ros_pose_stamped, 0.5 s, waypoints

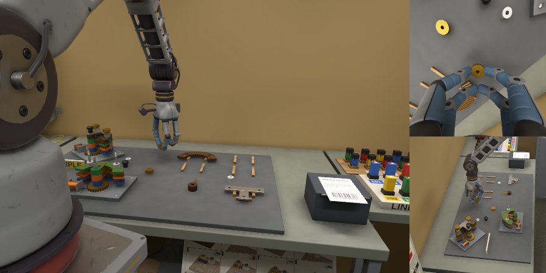R 862 163 70, 0 0 -100, 53 85 0, 18, tips 18 -17 147, 18 18 147, -18 6 142, -18 -6 143. Base. Camera 84 -312 388, 87 38 -31, 40 -92 1
pose: {position: {x: 0.8621, y: 0.1631, z: 0.0704}, orientation: {x: -0.278, y: -0.961, z: 0.001, w: 0.000}}
gripper: {position: 0.0184}
thumb: {thumb_x: 0.0185, thumb_y: -0.0168, thumb_z: 0.1467}
index: {index_x: 0.0184, index_y: 0.0176, index_z: 0.1465}
middle: {middle_x: -0.0184, middle_y: 0.0059, middle_z: 0.1425}
ring: {ring_x: -0.0184, ring_y: -0.0057, ring_z: 0.1426}
base: {forward: 0.0000, left: 0.0000, turn_left: 0.000}

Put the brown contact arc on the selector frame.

pose: {position: {x: 0.8264, y: 0.1821, z: 0.0376}, orientation: {x: -0.278, y: -0.961, z: 0.002, w: 0.004}}
gripper: {position: 0.0035}
thumb: {thumb_x: 0.0185, thumb_y: -0.0024, thumb_z: 0.1412}
index: {index_x: 0.0184, index_y: -0.0036, index_z: 0.1382}
middle: {middle_x: -0.0184, middle_y: -0.0019, middle_z: 0.1381}
ring: {ring_x: -0.0184, ring_y: 0.0022, ring_z: 0.1383}
